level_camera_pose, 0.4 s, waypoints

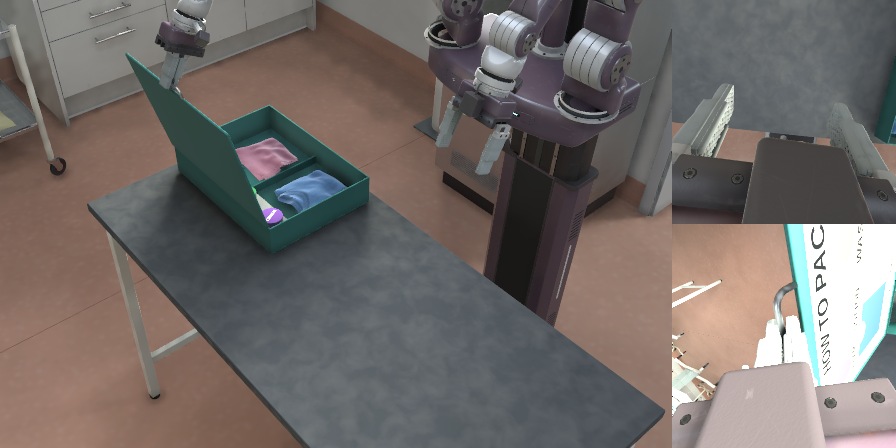R -362 903 1479, -37 88 -30, 68 48 55, 6. L 226 845 1141, -30 93 -23, -60 0 80, 92. Base. Camera 1317, 0 66 75, 100 0 0
R409726620463588470568548555006 L557711535470593477440500580092 B500500500

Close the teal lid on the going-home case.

R412725622463588470568548555005
